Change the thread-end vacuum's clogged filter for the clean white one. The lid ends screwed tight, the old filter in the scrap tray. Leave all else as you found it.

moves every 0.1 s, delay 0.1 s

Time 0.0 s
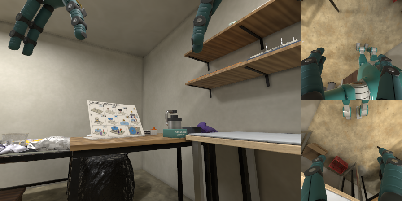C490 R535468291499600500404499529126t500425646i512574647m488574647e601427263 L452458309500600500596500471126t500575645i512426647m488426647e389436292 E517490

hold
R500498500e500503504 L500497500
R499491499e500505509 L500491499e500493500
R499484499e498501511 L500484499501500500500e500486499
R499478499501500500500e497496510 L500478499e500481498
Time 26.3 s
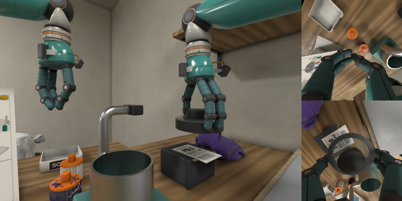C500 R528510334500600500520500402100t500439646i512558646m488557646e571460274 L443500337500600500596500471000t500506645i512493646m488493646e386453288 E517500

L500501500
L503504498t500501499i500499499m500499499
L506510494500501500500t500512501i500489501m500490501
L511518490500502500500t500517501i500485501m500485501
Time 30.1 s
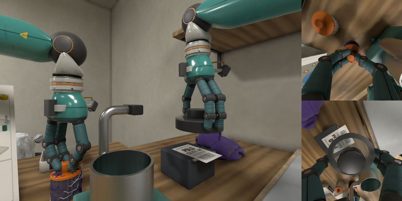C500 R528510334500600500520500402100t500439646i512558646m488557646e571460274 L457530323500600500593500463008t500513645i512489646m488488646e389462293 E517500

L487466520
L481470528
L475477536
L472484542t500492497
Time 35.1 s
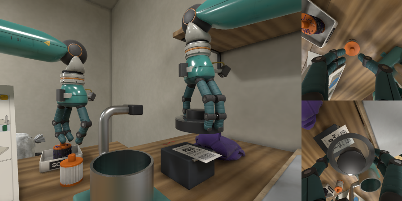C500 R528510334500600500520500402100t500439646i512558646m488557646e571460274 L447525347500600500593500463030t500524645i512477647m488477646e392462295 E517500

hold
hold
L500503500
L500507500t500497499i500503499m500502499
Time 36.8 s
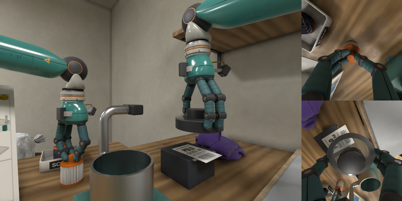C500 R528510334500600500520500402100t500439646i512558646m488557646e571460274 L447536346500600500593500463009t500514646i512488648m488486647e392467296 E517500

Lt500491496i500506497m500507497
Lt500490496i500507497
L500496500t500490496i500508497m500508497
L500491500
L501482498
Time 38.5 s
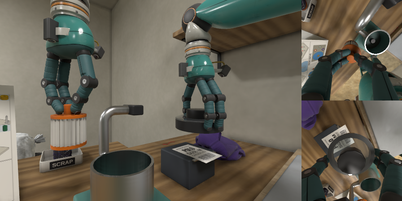C500 R528510334500600500520500402100t500439646i512558646m488557646e571460274 L468500311500600500593500462007t500512645i512489646m488487646e393451293 E517500

L551501489e545497523
L542509491
L531514494
L518518497
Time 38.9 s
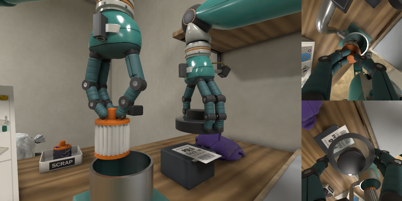C500 R528510334500600500520500402100t500439646i512558646m488557646e571460274 L487503307499600500593501462007t500512645i512489646m488487646e411451303 E517500

L507519499
L501514499
L500508499
L500504500
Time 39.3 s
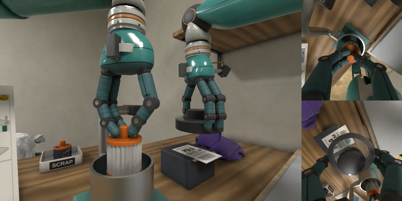C500 R528510334500600500520500402100t500439646i512558646m488557646e571460274 L491510306500600500593500462007t500512645i512489646m488487646e416454306 E517500

hold
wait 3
L500501500
L499503501
L499504501
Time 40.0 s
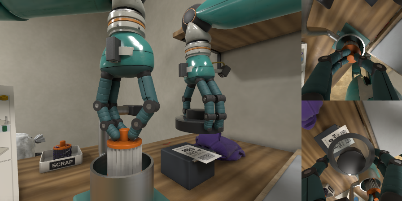C500 R528510334500600500520500402100t500439646i512558646m488557646e571460274 L491511306500600500593500463007t500512645i512489646m488487646e416455306 E517500

L499505501
L499506500
L499506500
L499505500
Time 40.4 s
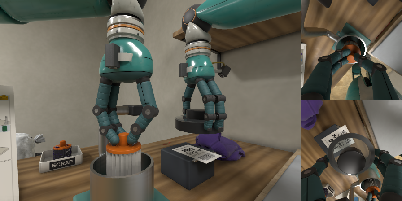C500 R528510334500600500520500402100t500439646i512558646m488557646e571460274 L490513307500600500593500462007t500512645i512489646m488487646e415456306 E517500

L499505500
L500506500
L500506500
L500505500
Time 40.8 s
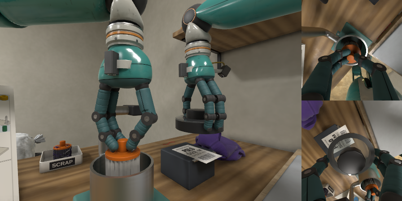C500 R528510334500600500520500402100t500439646i512558646m488557646e571460274 L490515307500600500593500463007t500512645i512489646m488487646e415457306 E517500

L500505500
L500506500
L500506500
L500505500
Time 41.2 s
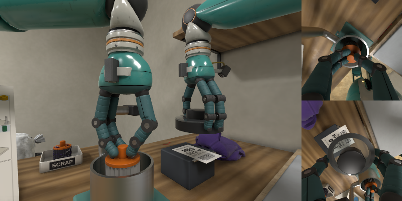C500 R528510334500600500520500402100t500439646i512558646m488557646e571460274 L490518307500600500593500462007t500512645i512489646m488487646e415459307 E517500

L500505500
L500505500
L500506500
L500506500
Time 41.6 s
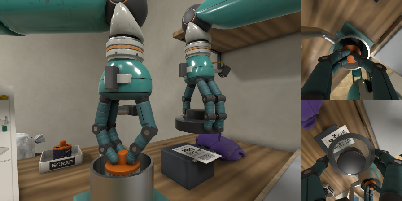C500 R528510334500600500520500402100t500439646i512558646m488557646e571460274 L490520307500600500593500462007t500512645i512489646m488487646e415460307 E517500

L500505500
L500503500
L500500500
hold
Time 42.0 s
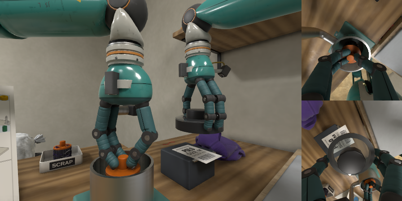C500 R528510334500600500520500402100t500439646i512558646m488557646e571460274 L490522307500600500593500462007t500512645i512489646m488487646e415461307 E517500

hold
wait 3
Lt500493497i500504498m500506498
L500499500t500498499i500501499m500502499
L500497500t500501500i500499500m500499500
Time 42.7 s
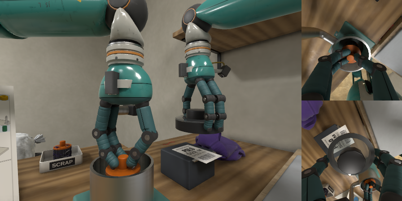C500 R528510334500600500520500402100t500439646i512558646m488557646e571460274 L490522307500600500593500462007t500512645i512489646m488487646e415461307 E517500

R499500499 L500496500t500502500i500498500m500498500
R495499495500499500500 L498492500t500503500i500497500m500497500
R489499490 L495487500t500505500i500495500m500496500
R479498481500497500500 L488483500t500513500i500487500m500487500
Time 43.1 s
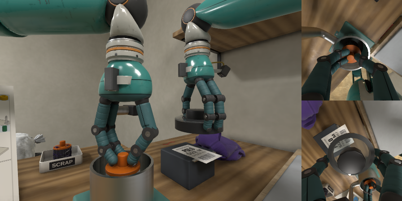C500 R527510333500600500520500402100t500439646i512558646m488557646e571460274 L490520307500600500593500463012t500515645i512486647m488485647e415460307 E517500

R470497473500495500500 L480481500t500520500i500480500m500480500
R463497467500495500500 L469481501t500524500i500475500m500476500
R459497464499495500500e491494501 L460483501m500483500
R457496465499494500500e485492502 L452486501
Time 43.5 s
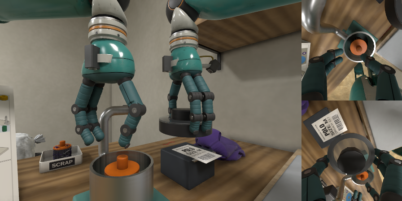C500 R515509322500600501526501403100t500439646i512558646m488557646e571459274 L481512307500600500593500463050t500534646i512468647m488466647e406456302 E517500

R456496469500494500500 L447487501
R457501476500494500500 L446488501
R461508483500495500500 L447489501
R473516491499497500500 L449491501
